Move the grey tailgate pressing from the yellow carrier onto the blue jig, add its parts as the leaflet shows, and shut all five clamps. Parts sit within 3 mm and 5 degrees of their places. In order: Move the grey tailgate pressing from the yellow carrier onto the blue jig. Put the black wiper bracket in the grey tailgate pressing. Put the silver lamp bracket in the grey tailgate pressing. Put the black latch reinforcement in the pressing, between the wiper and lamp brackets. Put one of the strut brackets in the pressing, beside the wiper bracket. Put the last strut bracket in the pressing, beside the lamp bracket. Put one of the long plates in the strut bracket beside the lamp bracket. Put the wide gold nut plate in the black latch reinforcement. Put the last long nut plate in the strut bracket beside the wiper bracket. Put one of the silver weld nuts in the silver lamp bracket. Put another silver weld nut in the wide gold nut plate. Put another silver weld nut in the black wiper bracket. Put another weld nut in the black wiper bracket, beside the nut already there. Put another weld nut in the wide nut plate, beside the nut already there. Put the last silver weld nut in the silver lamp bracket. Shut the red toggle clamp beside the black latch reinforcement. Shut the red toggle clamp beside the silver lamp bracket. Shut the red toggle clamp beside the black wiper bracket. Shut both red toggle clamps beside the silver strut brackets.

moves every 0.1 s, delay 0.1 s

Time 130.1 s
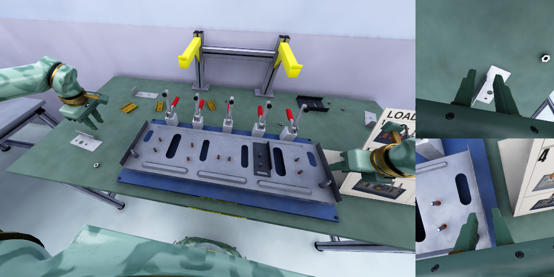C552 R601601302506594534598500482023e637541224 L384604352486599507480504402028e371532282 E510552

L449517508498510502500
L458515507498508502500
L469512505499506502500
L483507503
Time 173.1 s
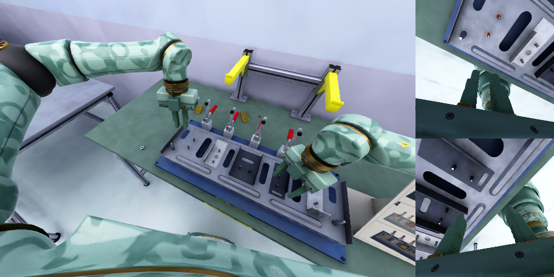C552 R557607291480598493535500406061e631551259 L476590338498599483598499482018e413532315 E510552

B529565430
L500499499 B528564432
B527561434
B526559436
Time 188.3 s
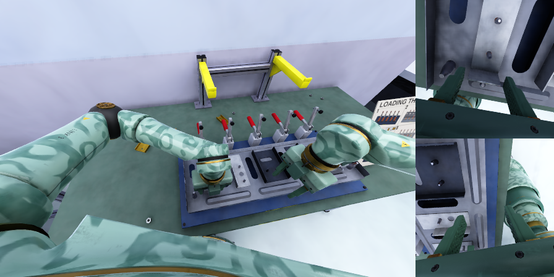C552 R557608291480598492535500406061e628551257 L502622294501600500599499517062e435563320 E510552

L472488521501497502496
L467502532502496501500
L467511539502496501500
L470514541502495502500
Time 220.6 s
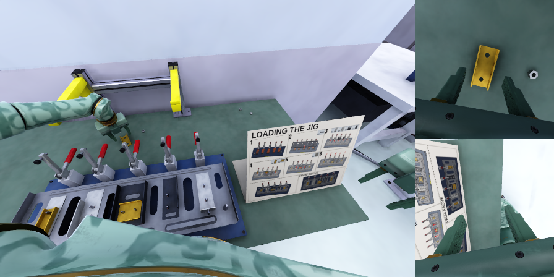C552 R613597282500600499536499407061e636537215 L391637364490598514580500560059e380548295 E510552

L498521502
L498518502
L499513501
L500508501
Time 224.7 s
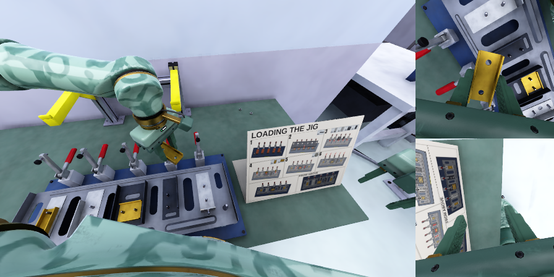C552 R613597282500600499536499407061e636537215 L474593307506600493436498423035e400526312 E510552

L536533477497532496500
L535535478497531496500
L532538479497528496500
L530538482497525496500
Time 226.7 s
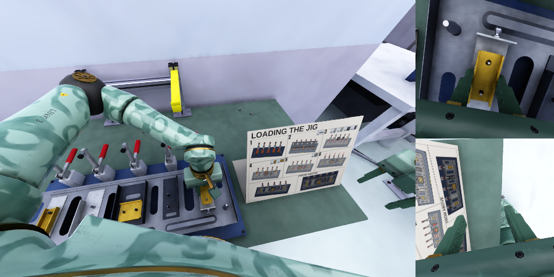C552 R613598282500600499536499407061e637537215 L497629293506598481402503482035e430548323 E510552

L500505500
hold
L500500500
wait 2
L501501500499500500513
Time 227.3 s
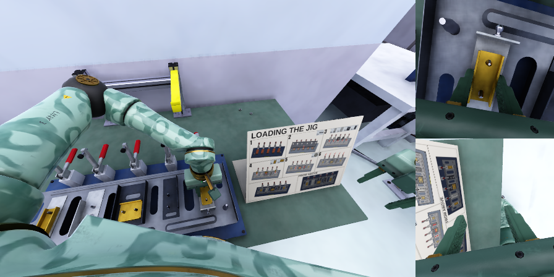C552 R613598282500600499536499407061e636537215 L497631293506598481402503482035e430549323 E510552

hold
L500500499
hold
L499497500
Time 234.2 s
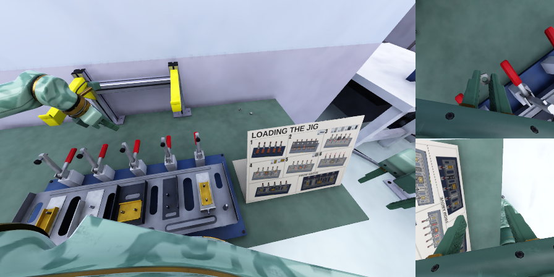C552 R613597282500600499536499407061e636537215 L407601345522594526574501433015e365539269 E510552

L496480446499530499500e492499458
L495489444499530499500e495502457
L495498443499530499500e498502457
L495508443499530500500
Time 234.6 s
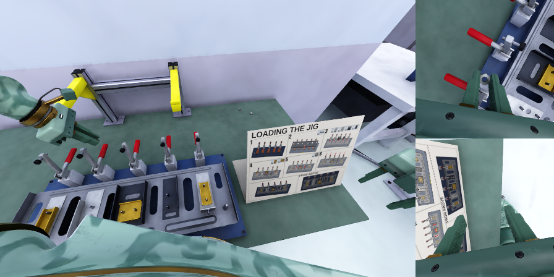C552 R613597282500600499536499407061e636537215 L405594322532594514537501407015e361538250 E510552

L495516445499529500500
L495523449499527499500
L494530451499525499500e505496474
L494535454499523500500e504495478
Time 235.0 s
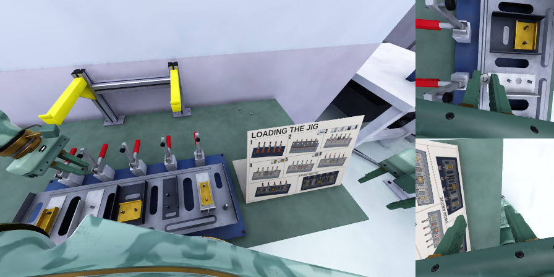C552 R613597282500600499536499407061e636537215 L403602298535594499496501400015e362536233 E510552

L495536459500521500500e504496486
L496532468500516500500
L497524478500510500500
L498513489500505501500
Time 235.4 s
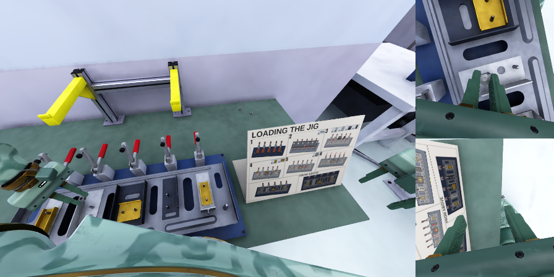C552 R613597282500600499536499407061e636537215 L401616282534593490469501405015e364534226 E510552

L499504496
hold
hold
L501503500
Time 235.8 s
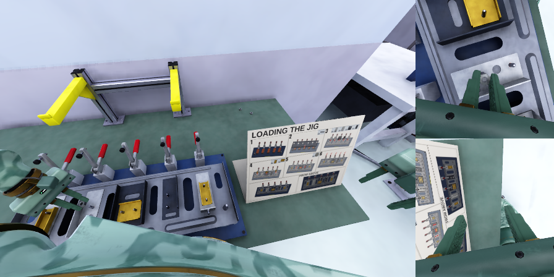C552 R613597282500600499536499407061e636537215 L401619280533594489466501406015e364534226 E510552

L502508500499501499500
L501510500
L500510500500500500500
L500509500
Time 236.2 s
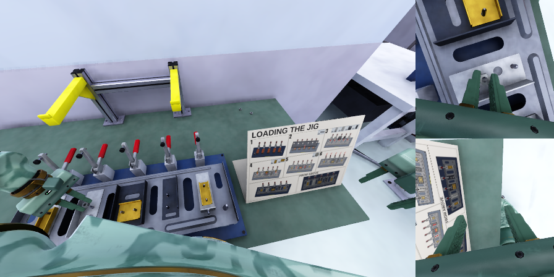C552 R613597282500600499536499407061e636537215 L402622280534593488465500406015e363534228 E510552

L500508500
L500508500
L500509500e499505503
L500509500e499505502
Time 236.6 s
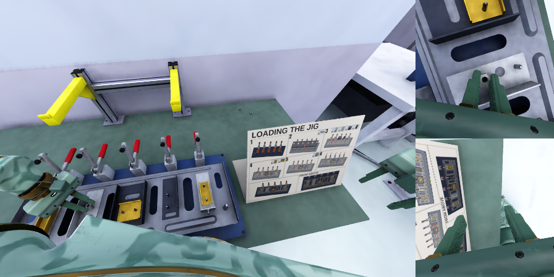C552 R613597282500600499536499407061e636537215 L402626280534593488465500406015e363535230 E510552

L500507500
L500505500
L500503500
hold
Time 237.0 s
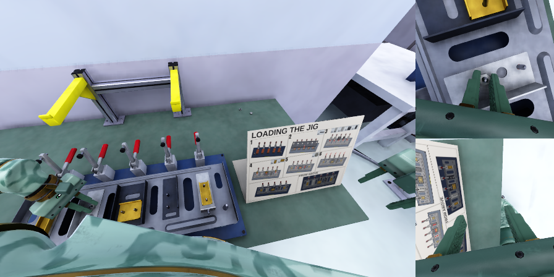C552 R613597282500600499536499407061e636537215 L402629280534593488465500406015e363537232 E510552

hold
R500486500 L500500500500500500510
R500471500 L500499501500500500509
R499459500 L498494501
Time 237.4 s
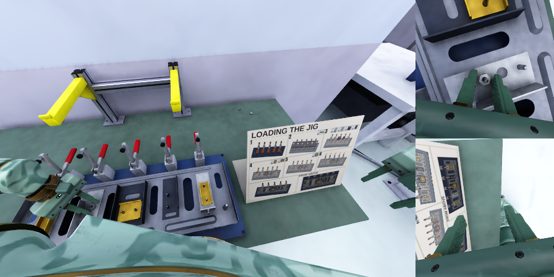C552 R613593282500600499536499407061e636537215 L402630281534593488465500406025e363537232 E510552

R499453500 L495488501
R499457499 L493481502
R499468499 L492476503
R500483500 L494474506
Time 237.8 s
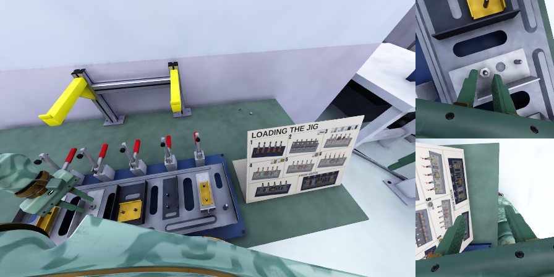C552 R613575282501600500536499407061e637536216 L399623282533593488466500406024e363536230 E510552

L497476511e500498498
R500499500 L503482519e498505511
L508487526
L508489524
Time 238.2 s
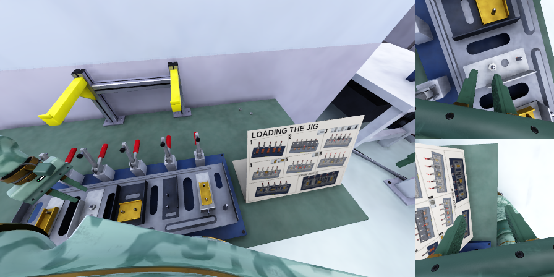C552 R613572282501600499536499407061e637535218 L399614288533594488465500406024e363534230 E510552

L505490516
L502494507
L500497502
hold
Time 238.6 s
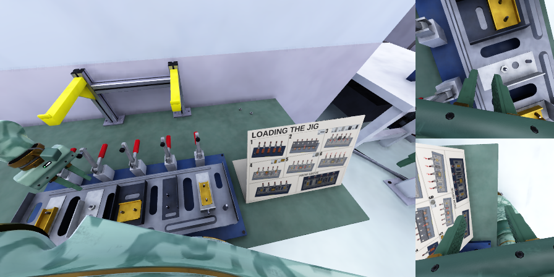C552 R613572282501600499536499407061e637535218 L401610294533593488465500406024e362535236 E510552

L500500500
hold
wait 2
R501500500
hold
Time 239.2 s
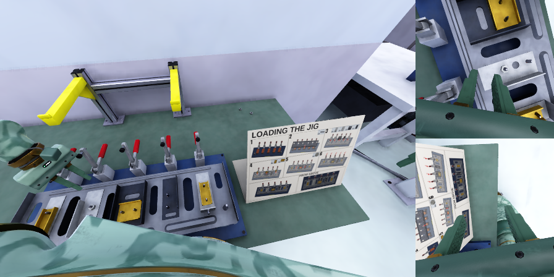C552 R613572282501600499536499407061e637535218 L401610294533593488465500406024e362535236 E510552

hold
R500499500
hold
B500499502
B499496508
B499493517
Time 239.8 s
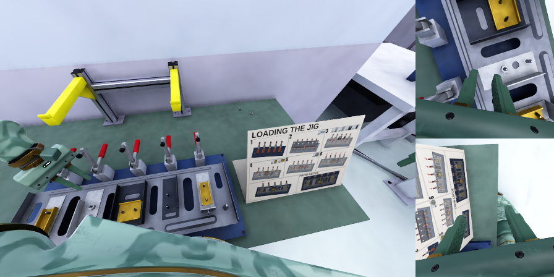C552 R613572282501600499536499407061e637535218 L401610294533593488465500406024e362535235 E510552

B498490527
B497486535
B497483543
B497480551
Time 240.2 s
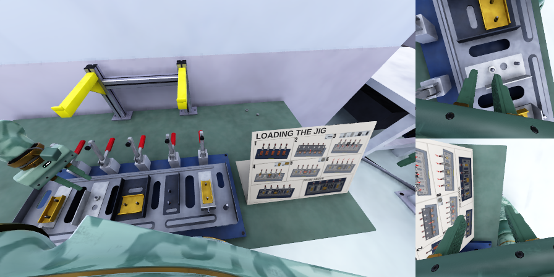C552 R613572282501600499536499407061e637535217 L401610294533593488465500406024e362535236 E510552

B497477559
B496475565
B496473569
B496471573
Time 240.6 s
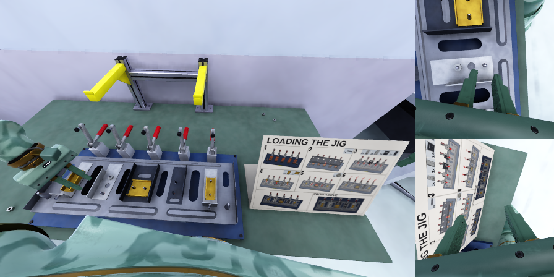C552 R613572282501600499536499407061e638535221 L401610294533593488465500406024e363535232 E510552

B496469577
B496468579
B496468580
B496469580
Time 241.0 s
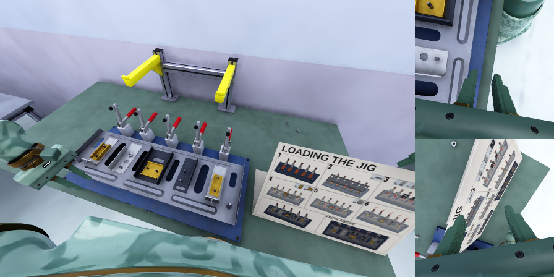C552 R613572282501600499536499407061e637535218 L401610294533593488465500406024e362535236 E510552

B495469579
B495470577
B496471574
B496472569
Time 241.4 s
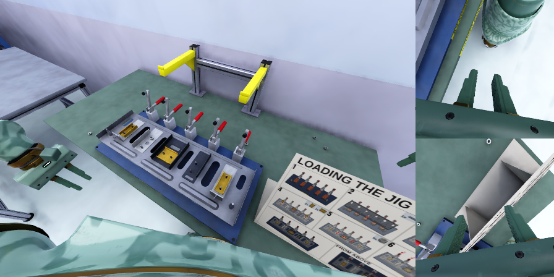C552 R613572282501600499536499407061e637535218 L401610294533593488465500406024e362535236 E510552

B496475563
B497477557
B497480551
B497483543
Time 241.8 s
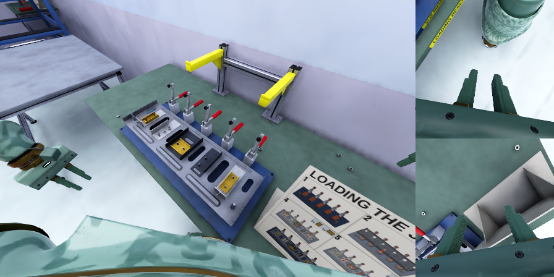C552 R613572282501600499536499407061e637535218 L401610294533593488465500406024e362535236 E510552

B498486535
B498490526
B499494517
B500497508
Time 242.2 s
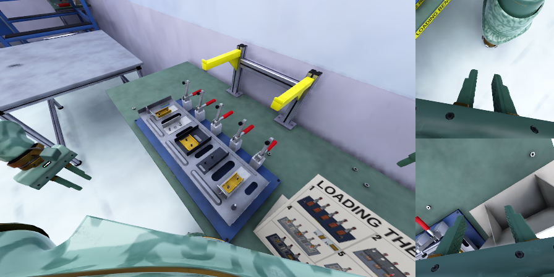C552 R613572282501600499536499407061e636535218 L400610294533593488466500406024e362535236 E510552

hold
hold
hold
R495509507502495501474
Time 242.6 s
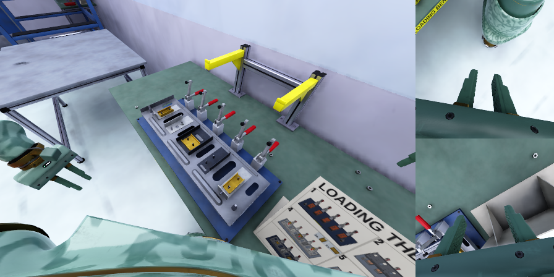C552 R613572282501600499536499407061e637535218 L401610294533593488465500406024e362535236 E510552

R490520516504490502500
R486528523506484502500
R483533528509479502500
R482536530511475502500
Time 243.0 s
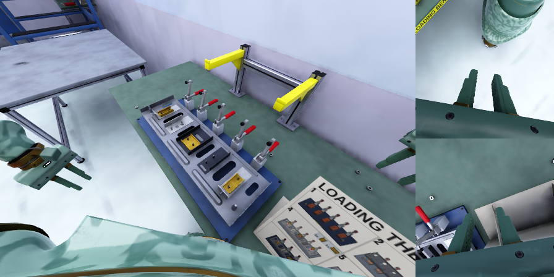C552 R608581290498600506552506415035e637536220 L401610294533593488465500406024e362535236 E510552

R481536530513473502500
R481536530514471501500
R481536531515470499500
R481536531517470498500
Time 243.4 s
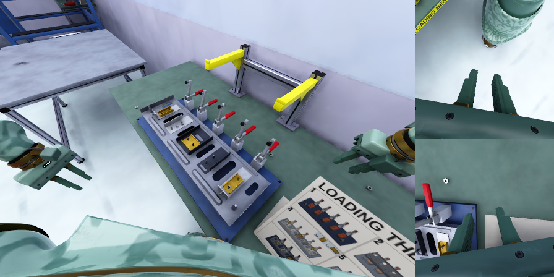C552 R600597303490597521582520446035e637540226 L401610294533593488465500406024e362535236 E510552

R480535531518470497500
R481535530518471495500
R481535530518472494500
R481535531518474493500e495516520
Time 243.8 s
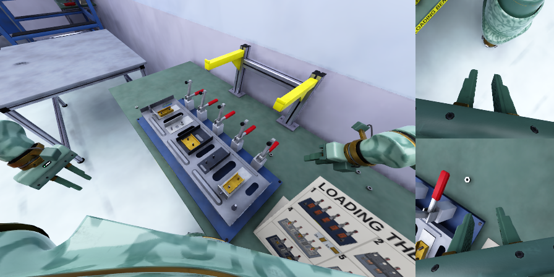C552 R592613317482590539597523492035e636547233 L401610294533593488465500406024e362535236 E510552

R481535530518476492500e492519523
R481534530517478492500
R482534528515481492500
R485528523512486494500
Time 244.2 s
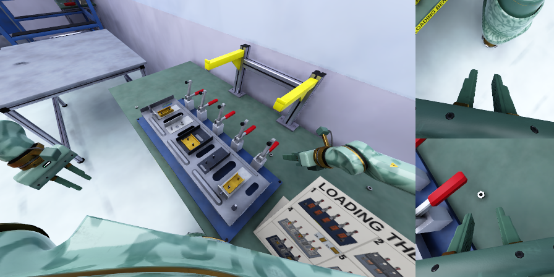C552 R583628330475581553595509531035e633556243 L401610294533593488465500406024e362535236 E510552

R489520517509490496500
R494511509505495497500
hold
hold
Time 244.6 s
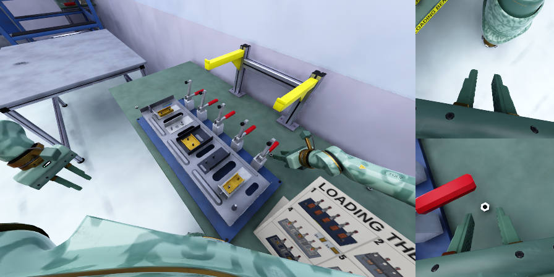C552 R579636336473577558591500542035e628563249 L401610294533593488465500406024e362535236 E510552

hold
R497508506
R494516512
R493518514
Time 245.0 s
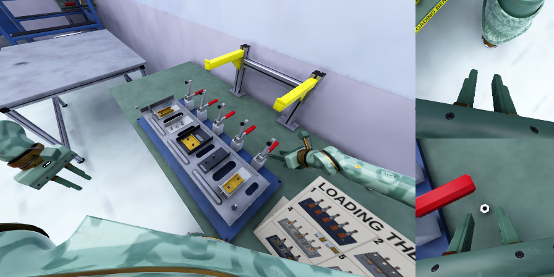C552 R578638338473577558591500542035e628564250 L401610294533593488465500406024e362535236 E510552

R494516512500501500500
R496512509
R497507506
R499503502
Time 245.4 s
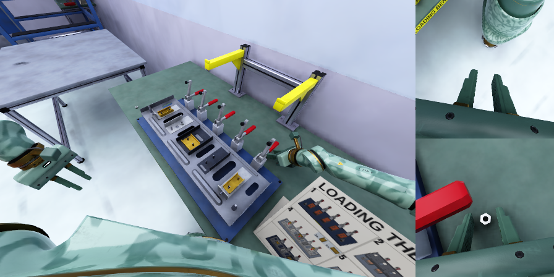C552 R576645343473577558591500542035e623569256 L401610294533593488465500406024e362535236 E510552

R500501500
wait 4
R499499500
hold
hold
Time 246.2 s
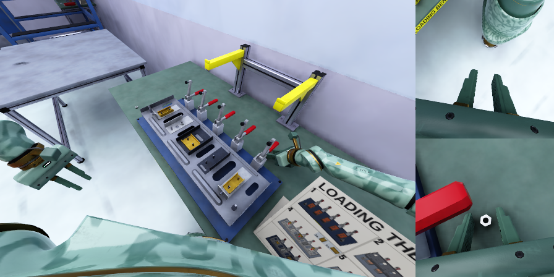C552 R576645343473577558591500541035e622570256 L401610294533593488465500406024e362535236 E510552

hold
R500500500500500500464
hold
hold
hold
